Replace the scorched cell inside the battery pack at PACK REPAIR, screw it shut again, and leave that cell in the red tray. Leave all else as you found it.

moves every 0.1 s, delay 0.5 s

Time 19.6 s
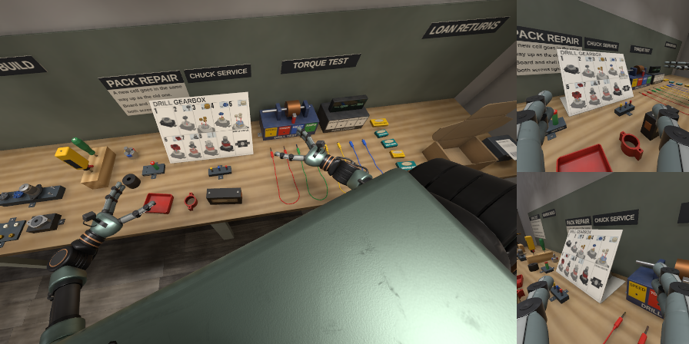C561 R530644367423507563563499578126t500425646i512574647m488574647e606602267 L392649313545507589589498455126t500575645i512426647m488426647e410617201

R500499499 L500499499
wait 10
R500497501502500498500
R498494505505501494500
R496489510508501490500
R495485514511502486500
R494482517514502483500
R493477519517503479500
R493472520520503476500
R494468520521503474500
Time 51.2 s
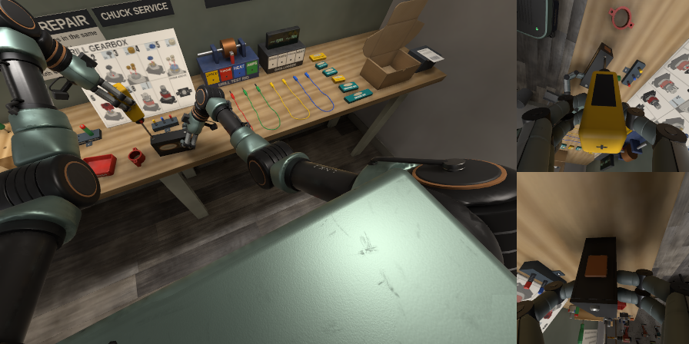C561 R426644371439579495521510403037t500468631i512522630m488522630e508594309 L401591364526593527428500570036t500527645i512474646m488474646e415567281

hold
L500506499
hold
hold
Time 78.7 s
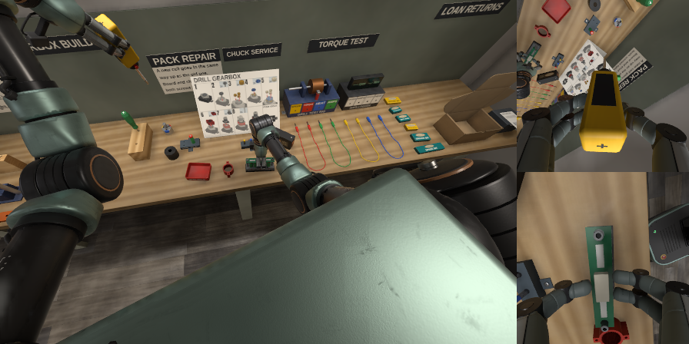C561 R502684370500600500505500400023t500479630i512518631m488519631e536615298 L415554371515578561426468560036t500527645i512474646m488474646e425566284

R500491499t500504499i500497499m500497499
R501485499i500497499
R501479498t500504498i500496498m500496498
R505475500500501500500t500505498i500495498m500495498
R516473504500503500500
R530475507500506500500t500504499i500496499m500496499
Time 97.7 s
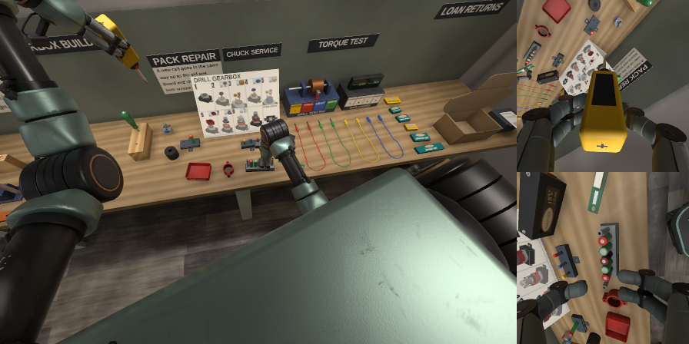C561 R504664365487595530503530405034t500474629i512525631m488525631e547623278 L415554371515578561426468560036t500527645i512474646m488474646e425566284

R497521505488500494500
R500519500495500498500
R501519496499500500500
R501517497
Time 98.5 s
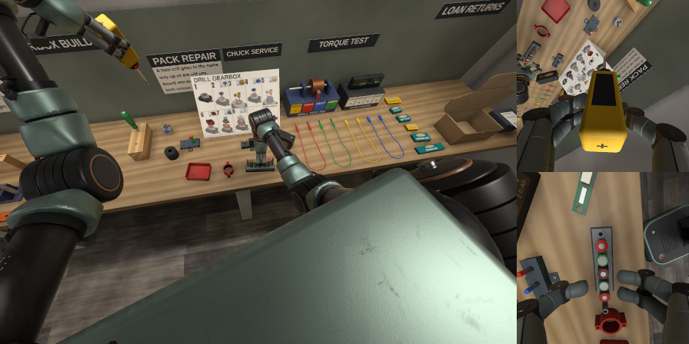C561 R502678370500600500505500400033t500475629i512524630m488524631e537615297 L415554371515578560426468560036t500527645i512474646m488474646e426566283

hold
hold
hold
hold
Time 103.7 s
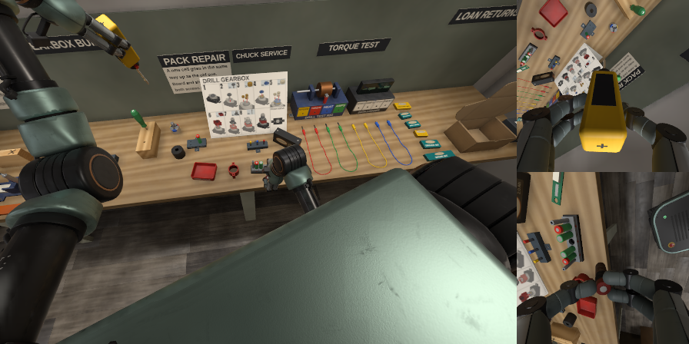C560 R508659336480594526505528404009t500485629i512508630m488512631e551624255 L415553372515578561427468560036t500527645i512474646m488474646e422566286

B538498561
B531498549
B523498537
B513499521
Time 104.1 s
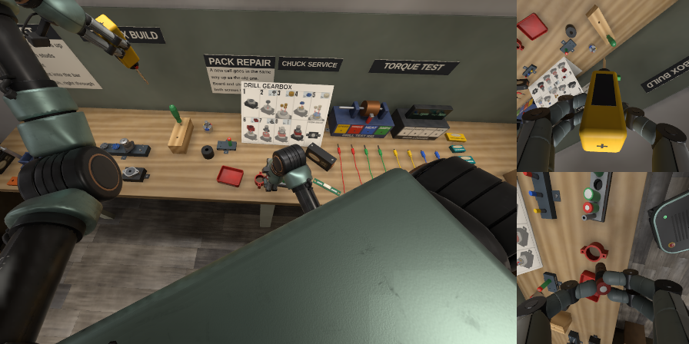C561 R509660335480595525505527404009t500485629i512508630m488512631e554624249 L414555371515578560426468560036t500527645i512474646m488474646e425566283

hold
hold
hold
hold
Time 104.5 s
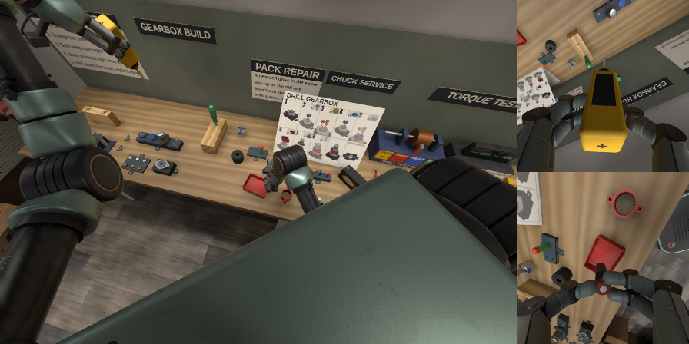C561 R509659334480595525505527404009t500485629i512508630m488512631e553624251 L415554371515578560426468560036t500527645i512474646m488474646e424566283

hold
hold
hold
hold
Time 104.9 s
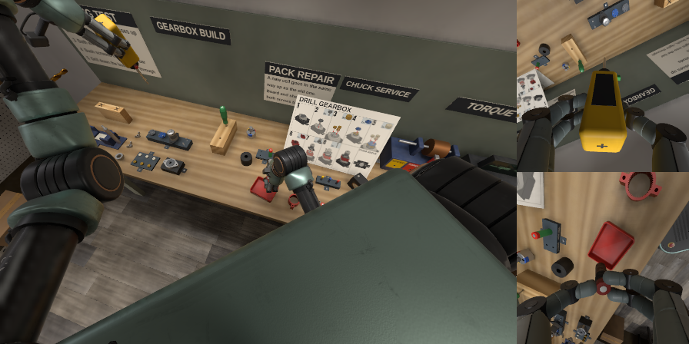C561 R509659334480595526505527404009t500485629i512508630m488512631e555624249 L415554370516578561426468560036t500527645i512474646m488474646e426566283

hold
R501498497
R500500499499500500500
R497511505492500496500
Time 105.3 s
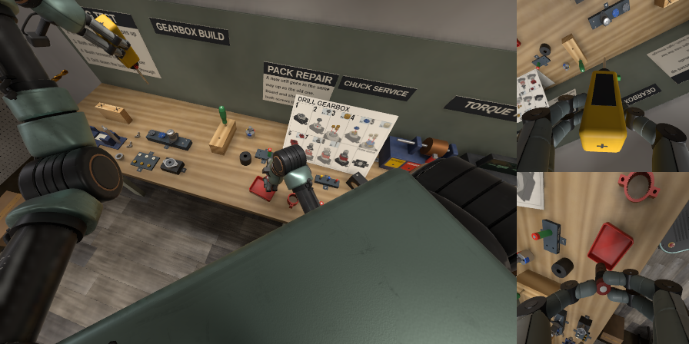C561 R509659335480595526505527404009t500485629i512508630m488512631e554624250 L415554371515578560426468560036t500527645i512474646m488474646e425566284

R494523511484500491500
R492529514478500487500
R493529512477500486500
R496526507484501490500t500505498m500490493
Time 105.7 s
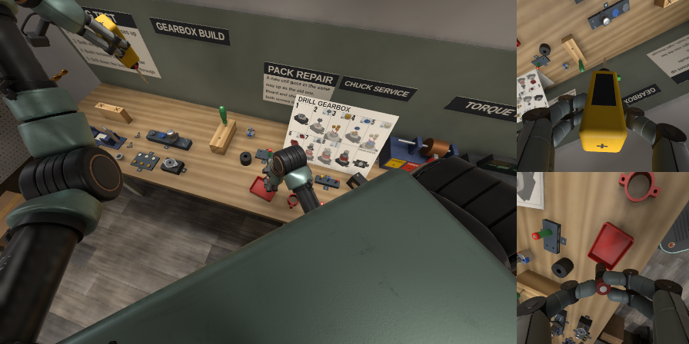C561 R509659335480595526505527404009t500485629i512508630m488512631e554624250 L415554371515578561426468560036t500527645i512474646m488474646e425566284

R499524501492501495500
R501523497
R501521497
R501519498
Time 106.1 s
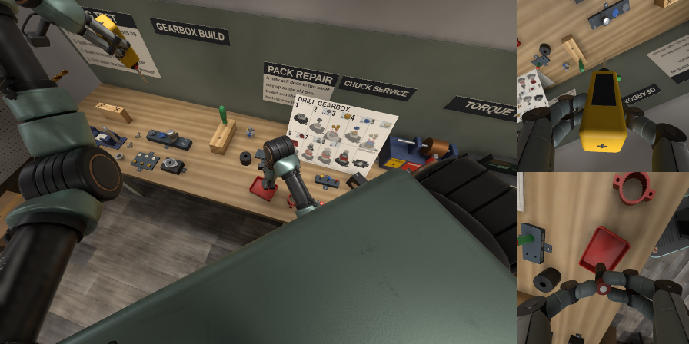C561 R507668338491599506507507400009t500485629i512508630m488512631e547625264 L415554371515578561426468560036t500527645i512474646m488474646e425566284

R500516500
R500509501
hold
hold
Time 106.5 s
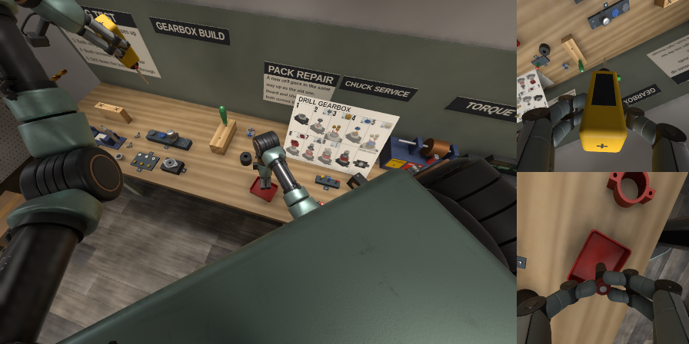C561 R506679339501599490506490401009t500485629i512508630m488512631e542623273 L415554371515578560426468560036t500527645i512474646m488474646e425566284

hold
Rt500504499i500499500m500492495
Rt500501500m500497498
Rt500499500i500501500m500501500
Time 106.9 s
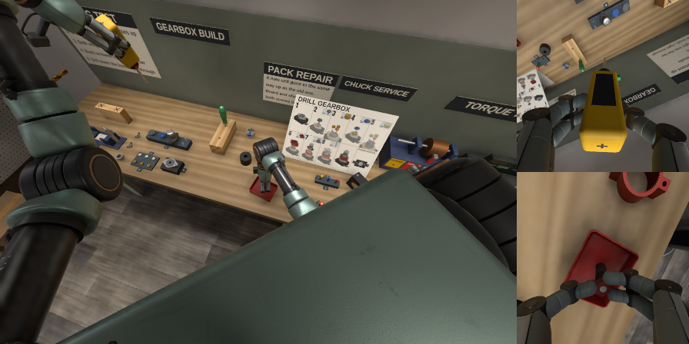C561 R506686340501599490506490401009t500485629i512508630m488512631e542623274 L415554371515578560426468560036t500527645i512474646m488474646e425566284

Rt500498500i500502500m500502500
Rt500497500i500504500m500503500 L500498498
Rt500495500i500505500m500504500
R500499498t500490500i500514500m500510500
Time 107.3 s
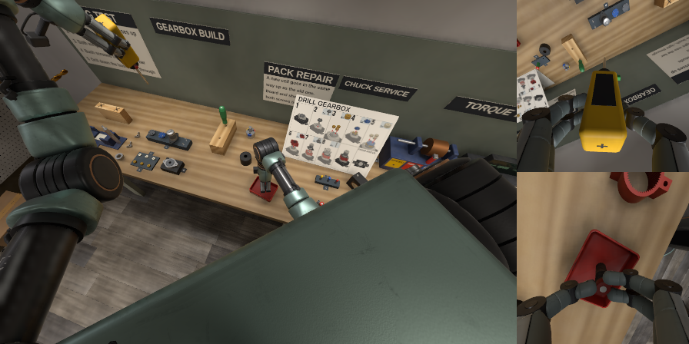C561 R506686340500600490506490401009t500485629i512508630m488512631e542623274 L415554371515578561426468560036t500527645i512474646m488474646e425566284

Rt500493500
Rt500496500
Ri500504501
hold
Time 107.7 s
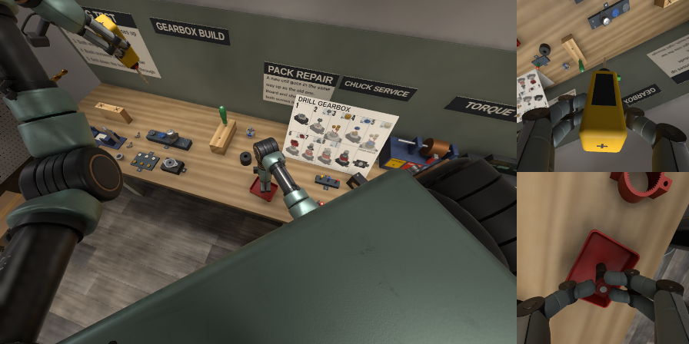C561 R506686340500600490506490401013t500483630i512510630m488514631e542623274 L415554371515578560426468560036t500527645i512474646m488474646e425566284

hold
hold
hold
R500498499
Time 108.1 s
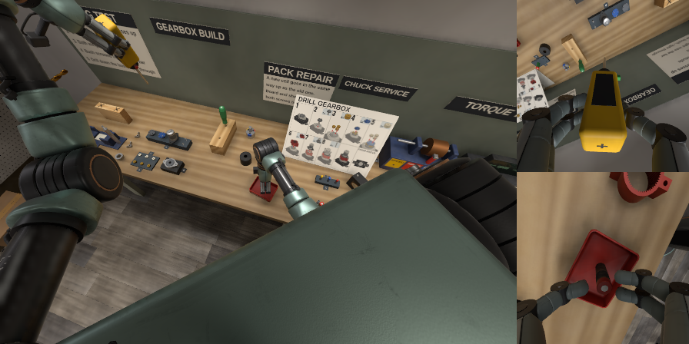C561 R506686340500600490506490401031t500475630i512522630m488523631e542623274 L415554371515578561426468560036t500527645i512474646m488474646e425566284

R500493499
R501485499
R501475501
R502469505502500500500
R505468519507501501500
R509473534511503503500
R512481545514504504500
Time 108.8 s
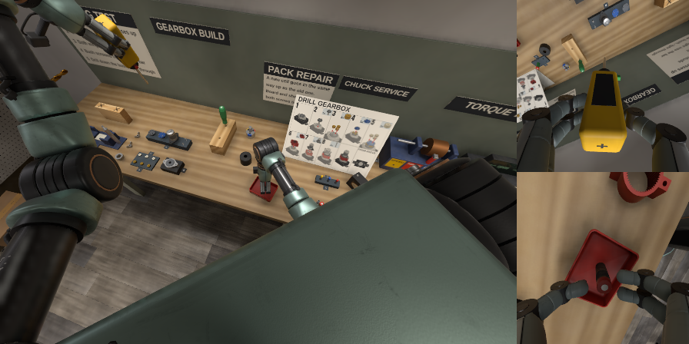C561 R506685340500600490506490401033t500475630i512524631m488524631e542623274 L415554371515578560426468560036t500527645i512474646m488474646e425566284

R514487552516505504500
R514491552516504504500
R514491550517504505500
R512492542515503505500
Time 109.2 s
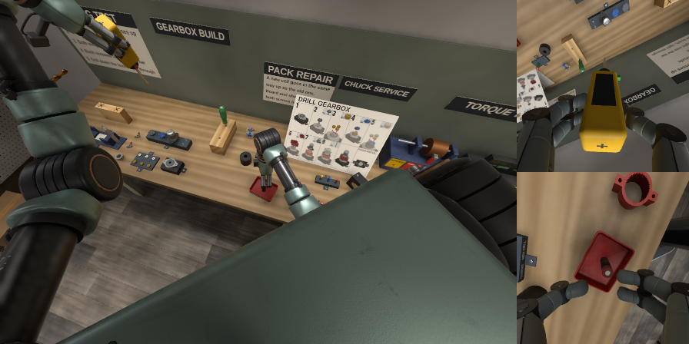C561 R507675342500600493506493400033t500475630i512524631m488524631e543623275 L415554371515578561426468560036t500527645i512474646m488474646e425566284

R510493532512503504500 Lt500473489i500521493m500520494
R506495518507502502500
R502497506
hold
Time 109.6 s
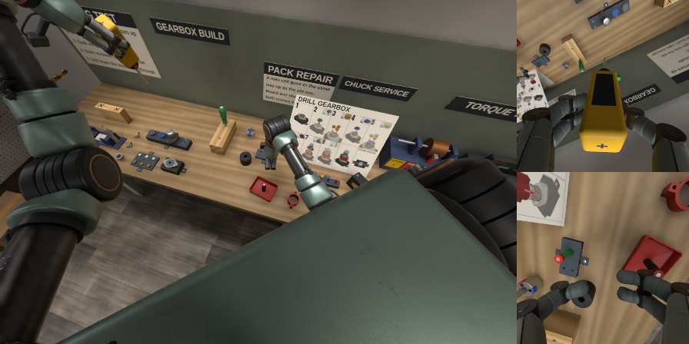C561 R512668365494599516499516401033t500475630i512524631m488524631e550622285 L415554371515578560426468560036t500527645i512474646m488474646e425566284

hold
hold
hold
hold
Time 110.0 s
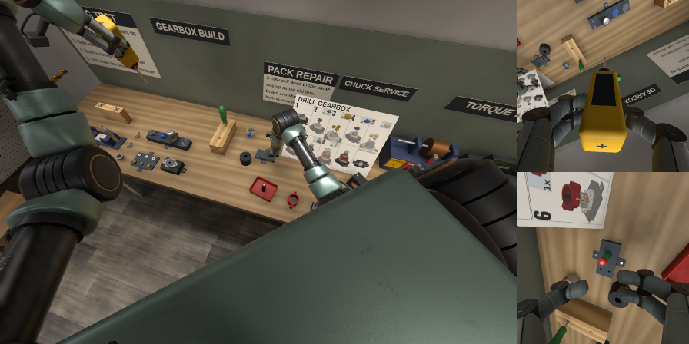C561 R516665380490594532493532405033t500475630i512524631m488524631e556620289 L415554371515578561426468560036t500527645i512474646m488474646e425566284

R500499498
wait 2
R499508507492500497500
R499516515484501494500
R496517516480500494500
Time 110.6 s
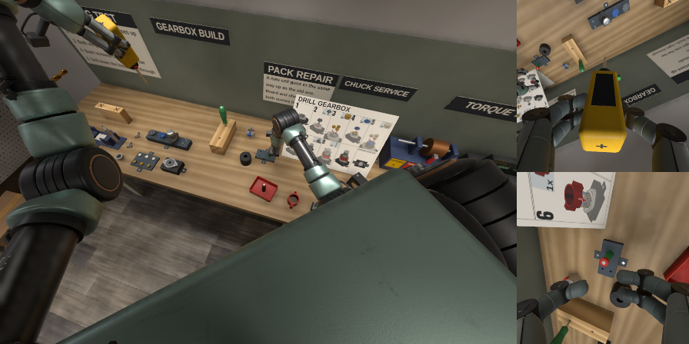C561 R516665380490594533493532406033t500475630i512524631m488524631e556620289 L415554371515578560426468560036t500527645i512474646m488474646e425566284

R495516510480500494500
R496516503486499496500
R498518498492499498500
R501519496
R501518497
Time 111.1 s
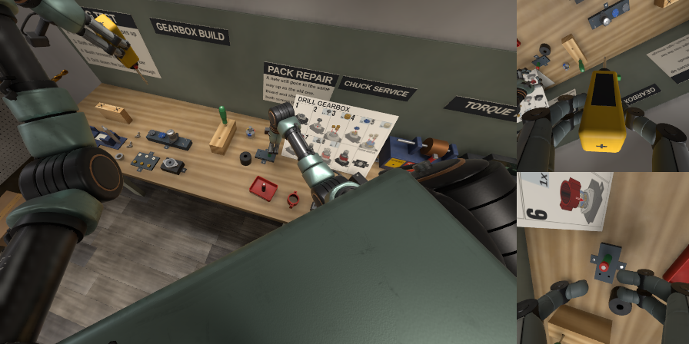C561 R515670385495598518494518402033t500475630i512524631m488524631e551617298 L415554371515578561426468560036t500527645i512474646m488474646e425566284

R501517498
R500515499
R500509499
hold
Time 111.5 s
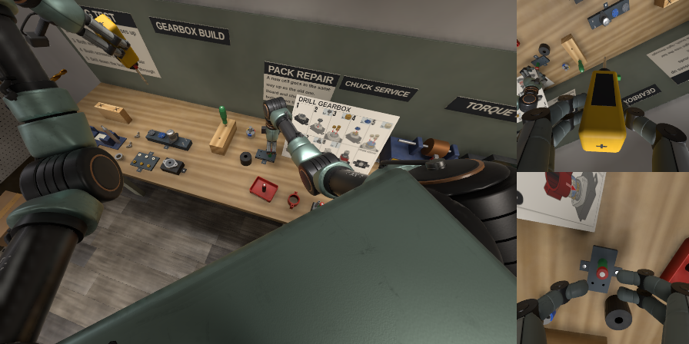C561 R514678385500600500496500400033t500475630i512524631m488524631e542608310 L415554371515578560426468560036t500527645i512474646m488474646e425566283

hold
hold
hold
R500499498
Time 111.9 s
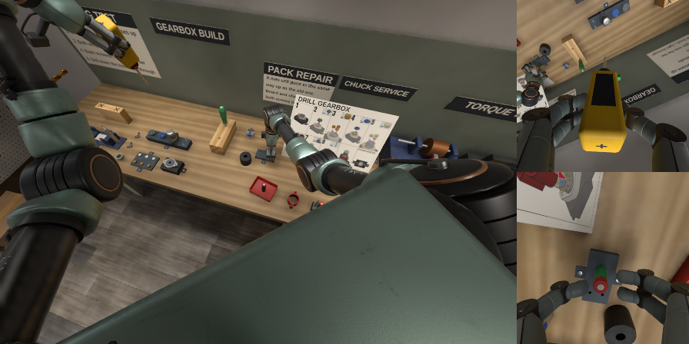C561 R514686386500600500496500400033t500475630i512524631m488524631e540607312 L415554371515578560426468560036t500527645i512474646m488474646e425566284

Rt500507500i500495500m500494500
hold
Ri500495500
Rt500503500i500495500m500494500
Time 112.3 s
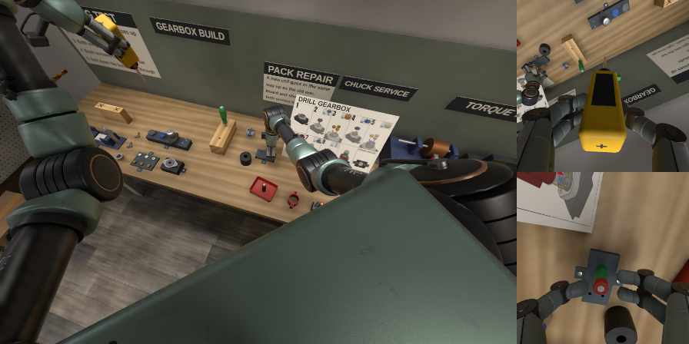C561 R514686385500600500496500400033t500475630i512524631m488524631e540607312 L415554371515578561426468560036t500527645i512474646m488474646e425566284

Ri500495500m500494500
Rt500502500i500495500
Rt500503500i500495500m500494500
Rt500504500i500495500m500494500
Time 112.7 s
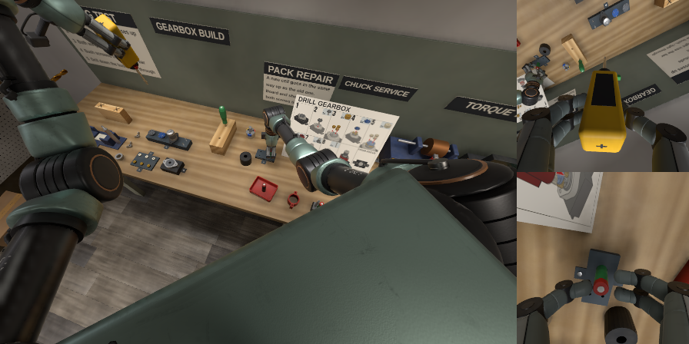C561 R514686385500600500496500400023t500480630i512520631m488520631e540606312 L415554371515578560426468560036t500527645i512474646m488474646e425566284

Rt500504500i500495500m500494500
Rt500499499i500495499m500500499
Rt500501498i500499499m500498498
Rt500504497i500498498m500496497
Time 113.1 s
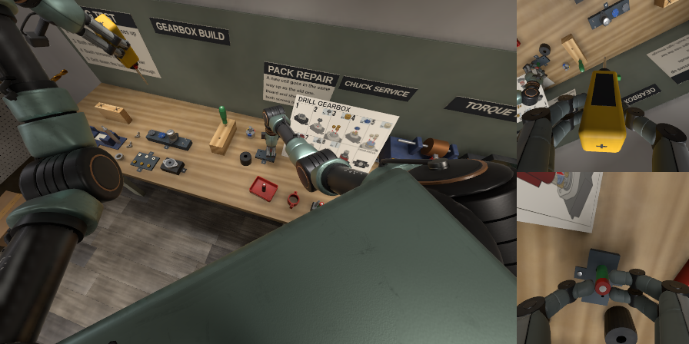C561 R514686385500600500496500400015t500482630i512515631m488514631e540606312 L415554371515578561426468560036t500527645i512474646m488474646e425566284

Rt500506497i500498498
hold
R500494498i500496498m500495498
R500488499
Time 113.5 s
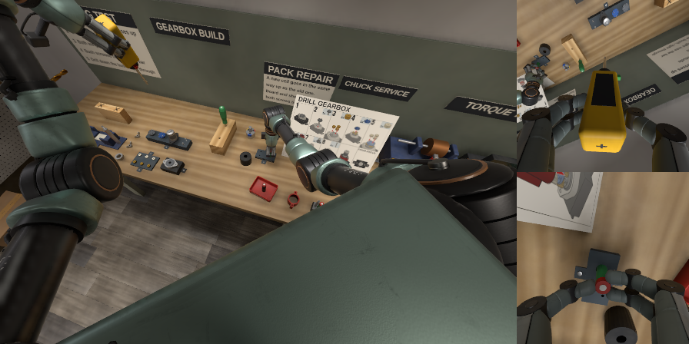C561 R514686385500600500496500400010t500484631i512511631m488511632e540606312 L415554371515578560426468560036t500527645i512474646m488474646e425566284

R501481499
R501476498
R500471495501500500500t500505498
R497463490503499501500t500506497i500495497m500494497
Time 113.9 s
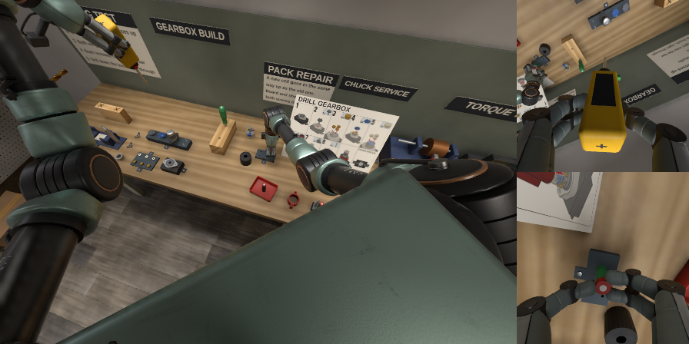C561 R514686385500600500496500400010t500484629i512511631m488511631e540606312 L415554371515578560426468560036t500527645i512474646m488474646e425566284

R495461482506498502500
R492464474509497504500
R489468466511497505500
R487471461513496505500
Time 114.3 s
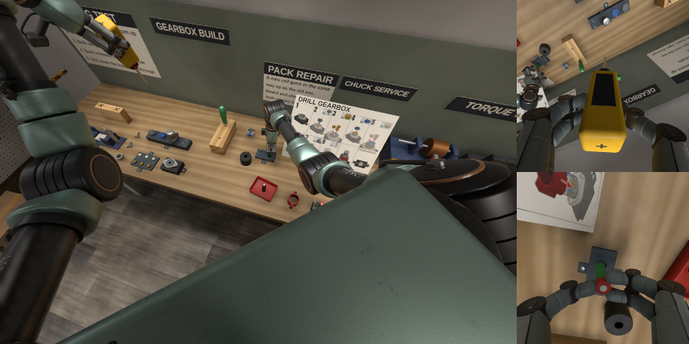C561 R514678385500600501496501400009t500484629i512511631m488510631e542608310 L415554371515578560426468560036t500527645i512474646m488474646e425566284

R486475461513496505500
R488481467511496505500
R491487475508497504500
R496493487504498502500
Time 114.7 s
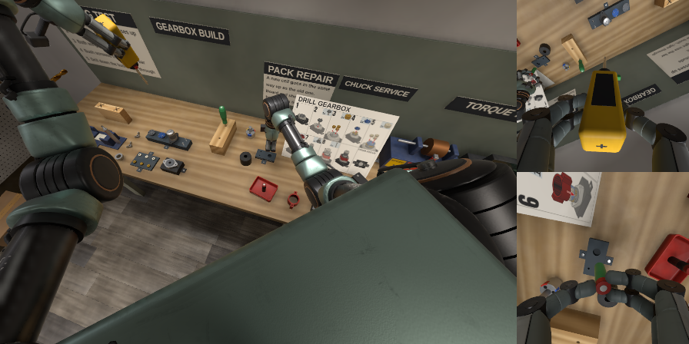C561 R511663378496599511499511401009t500485629i512511631m488510631e546614301 L415554371515578560426468560036t500527645i512474646m488474646e425566284

hold
hold
hold
R500499498
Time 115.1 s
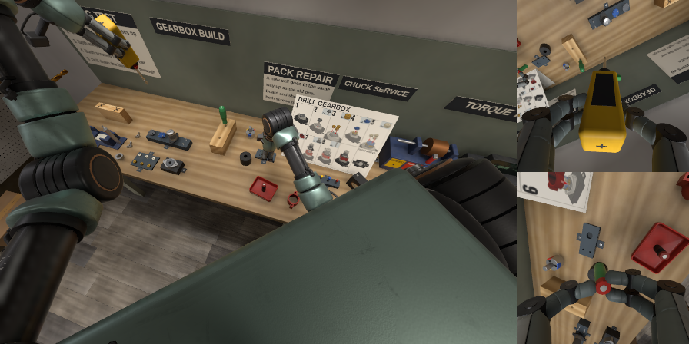C561 R506654364488595528503528404009t500485629i512511631m488510631e548622282 L415554371515578561426468560036t500527645i512474646m488474646e425566284

hold
B497500495
B490501483
B480503467
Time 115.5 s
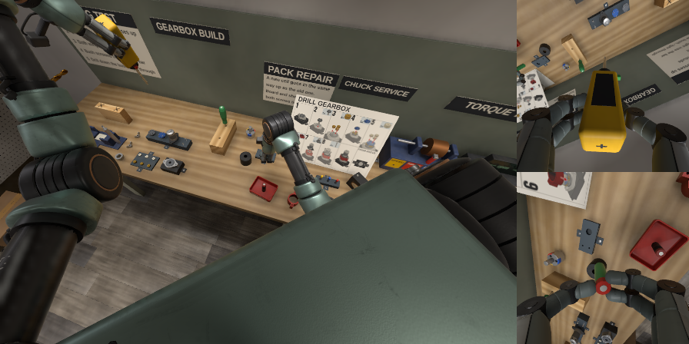C561 R505653362486595529503530405009t500485629i512511631m488510631e548623277 L415554371515578560426468560036t500527645i512474646m488474646e425566284

B471505453
B463506440
B459507433
R501498497501500500500 B456508427
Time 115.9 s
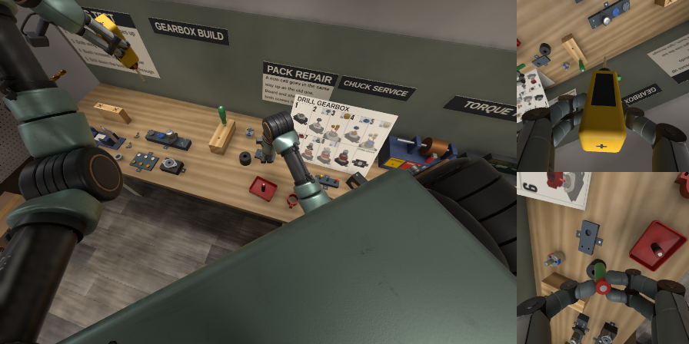C561 R506653362487595529503530405009t500485629i512511631m488510631e548623277 L415554371515578560426468560036t500527645i512474646m488474646e425566283

B456508427
B457508429
B461507435
B468506445
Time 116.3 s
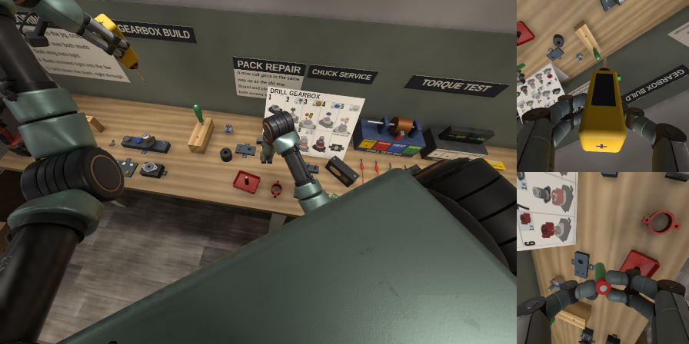C561 R506653361486595529503530405009t500485629i512511631m488510631e546623279 L415554370515578561426468560036t500527645i512474646m488474646e423566283

R499499499 B475504457
B484502473
hold
hold
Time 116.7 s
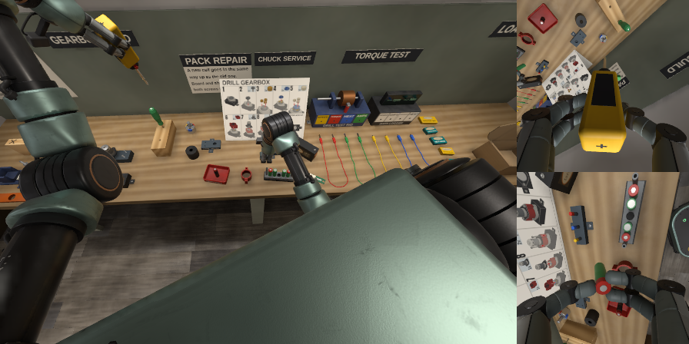C561 R505653362486594530503531405009t500485629i512511631m488510631e547623277 L415554371515578560426468560036t500527645i512474646m488474646e424566284

hold
hold
hold
hold
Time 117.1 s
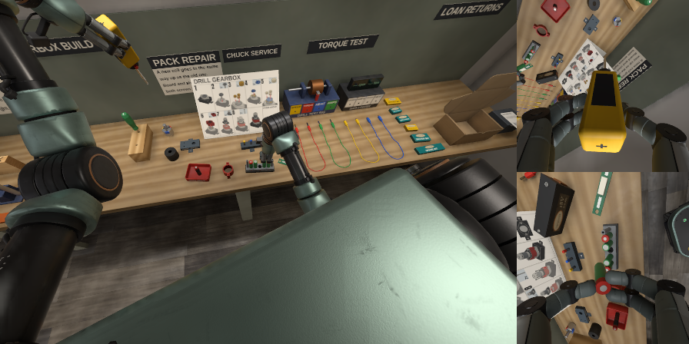C561 R505653363486594530503531405009t500485629i512511631m488510631e546623279 L414554372515578561426468560036t500527645i512474646m488474646e423566286

hold
Rt500506498i500494496m500493496
Lt500474490m500521493
hold
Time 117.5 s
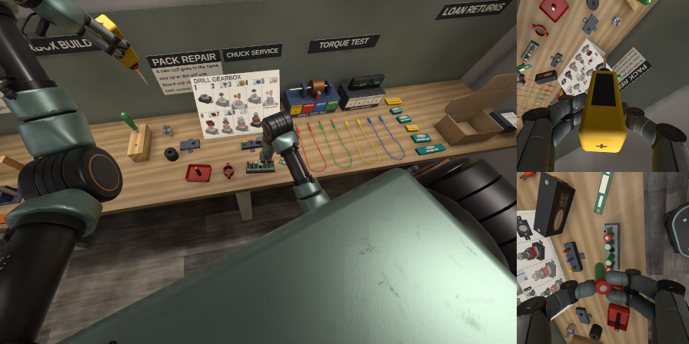C561 R506653362487595530503530405009t500485629i512511631m488510631e549623276 L415555371515578560426469560036t500527645i512474646m488474646e426566283

hold
R497509506493499496500
R493519512486497491500
R490525514483496490500
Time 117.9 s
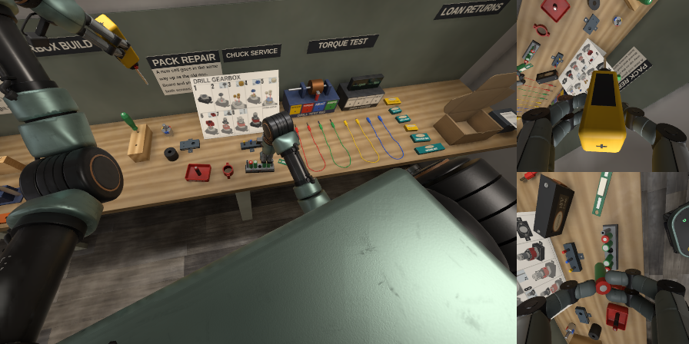C561 R505653362486594530503531405009t500485629i512511631m488510631e548623277 L415554371515578561426468560036t500527645i512474646m488474646e425566285

R490528510484496491500
R494529503493498494500
R498527497502499498500
R502526494505500500500
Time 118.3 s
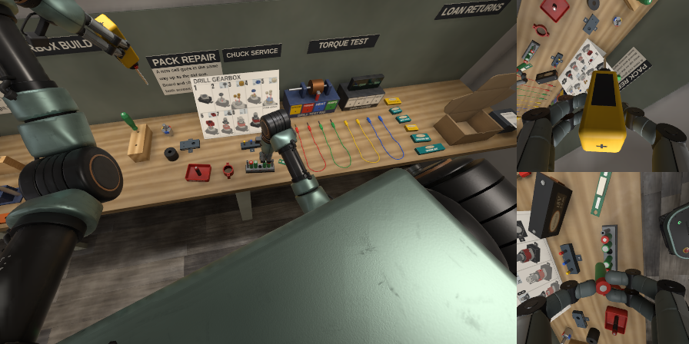C561 R504656364490597523505524403009t500485630i512511631m488510631e546623280 L415554371515578561426468560036t500527645i512474646m488474646e425566284

R502523495505500500500
R501521498
R500518500502500500500
R499510501502500500500
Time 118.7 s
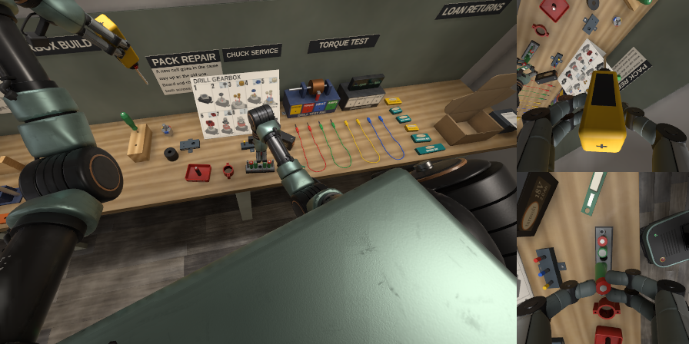C561 R502669367500600507511507401009t500485630i512511631m488510631e537618291 L415554371515578560426468560036t500527645i512474646m488474646e425566283

hold
R500498498
hold
hold
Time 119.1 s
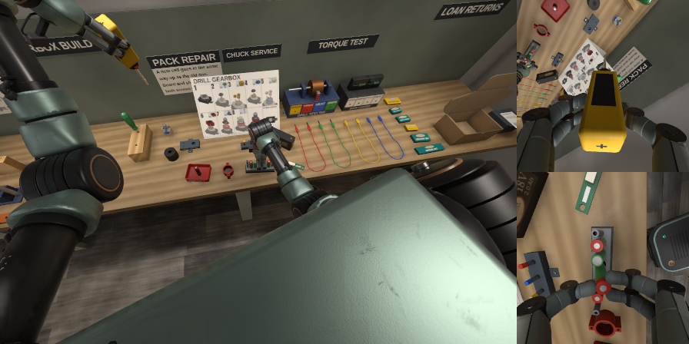C561 R501679367501599512512512401009t500485630i512511631m488510631e537619288 L415554371515578561426468560036t500527645i512474646m488474646e425566285

hold
hold
R501499500
hold
